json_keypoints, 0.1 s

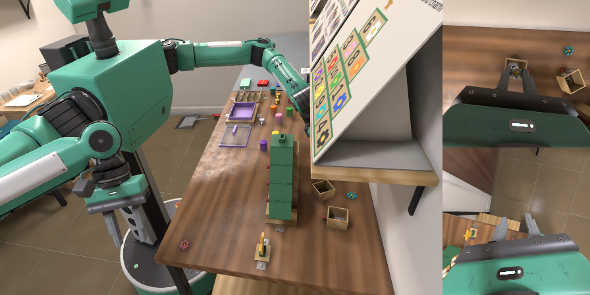R 408 -427 246, 24 -35 -91, -84 -55 -1, 40. L 725 195 65, 43 2 -90, 3 -100 0, 27. Base. Camera 781 -629 697, -41 69 -59, 90 41 -14
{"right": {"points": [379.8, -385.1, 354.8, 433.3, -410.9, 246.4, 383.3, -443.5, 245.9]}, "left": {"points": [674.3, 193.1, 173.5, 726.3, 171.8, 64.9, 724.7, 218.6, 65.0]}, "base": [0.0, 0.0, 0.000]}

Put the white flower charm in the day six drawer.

{"right": {"points": [379.0, -384.7, 355.5, 432.7, -410.4, 247.1, 382.6, -443.0, 246.6]}, "left": {"points": [679.0, 192.1, 170.8, 731.3, 185.0, 62.6, 730.3, 205.0, 62.6]}, "base": [0.1, 0.0, 0.000]}
